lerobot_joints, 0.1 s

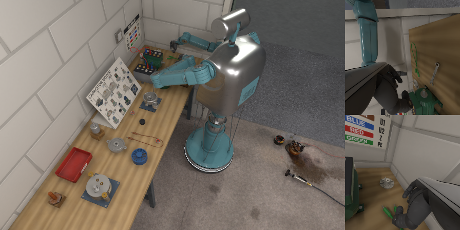R joints 49 6 -37 70 7 -69 66, 645 -89 86, 15 32 -94, 90 -43 0, 14, tips 17 26 106, 17 68 108, 7 44 74. L joints 64 28 -91 125 -1 -78 13, 460 28 156, 77 28 -57, -34 94 0, 14, tips 17 -27 106, 17 -68 107, 6 -44 74. Torso joints 380. Base. Camera -563 1053 1323, 44 -43 -79, -68 -73 2
{"right_j1.pos": 48.9, "right_j2.pos": 6.1, "right_j3.pos": -37.0, "right_j4.pos": 69.7, "right_j5.pos": 7.0, "right_j6.pos": -68.9, "right_j7.pos": 66.5, "right_grip.pos": 15, "right_thumb_x.pos": 17.2, "right_thumb_y.pos": 26.1, "right_thumb_z.pos": 106.2, "right_index_x.pos": 17.5, "right_index_y.pos": 67.6, "right_index_z.pos": 107.8, "right_middle_x.pos": 6.6, "right_middle_y.pos": 43.6, "right_middle_z.pos": 74.0, "left_j1.pos": 64.5, "left_j2.pos": 27.5, "left_j3.pos": -90.9, "left_j4.pos": 124.9, "left_j5.pos": -1.5, "left_j6.pos": -77.5, "left_j7.pos": 12.6, "left_grip.pos": 15, "left_thumb_x.pos": 17.2, "left_thumb_y.pos": -26.6, "left_thumb_z.pos": 106.3, "left_index_x.pos": 17.2, "left_index_y.pos": -67.9, "left_index_z.pos": 107.4, "left_middle_x.pos": 6.2, "left_middle_y.pos": -43.5, "left_middle_z.pos": 74.2, "t1.pos": 380.0, "forward.pos": 0.0, "left.pos": 0.0, "turn_left.pos": 0.0}

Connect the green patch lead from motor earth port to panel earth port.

{"right_j1.pos": 46.8, "right_j2.pos": 6.0, "right_j3.pos": -37.5, "right_j4.pos": 65.2, "right_j5.pos": 6.5, "right_j6.pos": -62.5, "right_j7.pos": 65.4, "right_grip.pos": 15, "right_thumb_x.pos": 17.1, "right_thumb_y.pos": 26.1, "right_thumb_z.pos": 106.3, "right_index_x.pos": 17.4, "right_index_y.pos": 68.3, "right_index_z.pos": 107.9, "right_middle_x.pos": 6.6, "right_middle_y.pos": 43.6, "right_middle_z.pos": 74.1, "left_j1.pos": 64.5, "left_j2.pos": 27.5, "left_j3.pos": -90.9, "left_j4.pos": 124.9, "left_j5.pos": -1.5, "left_j6.pos": -77.6, "left_j7.pos": 12.6, "left_grip.pos": 15, "left_thumb_x.pos": 17.3, "left_thumb_y.pos": -26.3, "left_thumb_z.pos": 106.4, "left_index_x.pos": 17.1, "left_index_y.pos": -68.0, "left_index_z.pos": 107.4, "left_middle_x.pos": 6.2, "left_middle_y.pos": -43.6, "left_middle_z.pos": 74.3, "t1.pos": 380.0, "forward.pos": 0.0, "left.pos": 0.0, "turn_left.pos": 0.0}
